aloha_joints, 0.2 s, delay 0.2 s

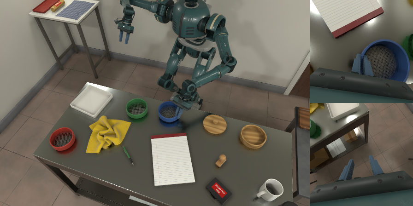R joints 121 77 -104 127 -95 81 50, 429 -311 202, 46 0 -89, 0 -100 0, 45. L joints 77 44 -79 69 -112 62 26, 662 320 42, 48 -1 -88, -4 -100 -1, 7. Torso joints 295. Base. Camera 1351 730 1162, -48 -41 -78, -60 80 -5
[1.337, 0.765, -1.383, 1.210, -1.958, 1.083, 0.452, 0.06, 2.120, 1.342, -1.813, 2.213, -1.665, 1.417, 0.880, 0.41, 0.295, 0.000, 0.000, 0.000]

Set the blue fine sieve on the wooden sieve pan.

[1.449, 0.774, -1.343, 1.235, -1.913, 1.222, 0.431, 0.00, 2.120, 1.341, -1.813, 2.213, -1.665, 1.417, 0.880, 0.41, 0.295, 0.000, 0.000, 0.000]
